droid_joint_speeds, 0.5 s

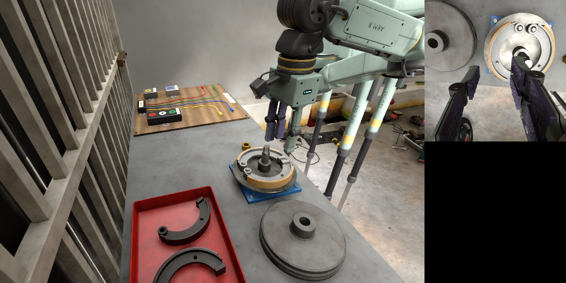R joints -75 116 76 84 65 105 -3, 682 237 163, 0 -1 -100, -22 -98 0, 42. Torso joints 578. Base. Camera 1025 495 427, -44 -70 -55, -83 55 -3

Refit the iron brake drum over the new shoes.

[0.00, -0.01, -0.01, 0.01, 0.03, 0.01, -1.51, 0.49, 0.001, 0.000, 0.000, 0.000]
